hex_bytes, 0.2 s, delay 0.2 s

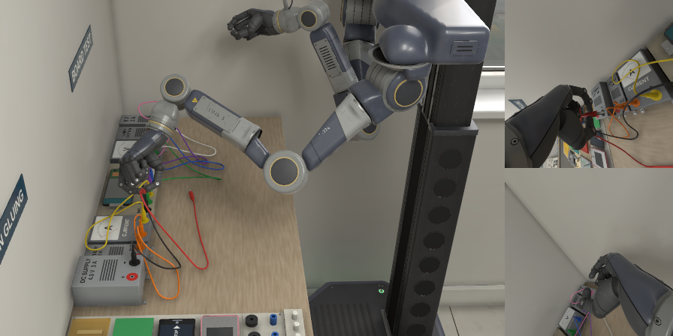R -58 668 1662, -88 42 -22, -24 0 97, 10, tips 18 29 107, 18 65 108, 7 43 74, -10 40 66, -21 39 59. L -227 841 1169, 22 80 -55, 92 2 38, 0, tips 18 -36 106, 25 -56 107, 7 -45 63, -10 -43 56, -22 -42 51. Base. Camera 999, 0 55 84, 100 -1 0

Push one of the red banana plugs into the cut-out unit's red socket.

800800800800800800E4B8008008008008008008008008008008008008008008007777638BC98164F932FF6800800800800800800800800800800800800800800800800800800
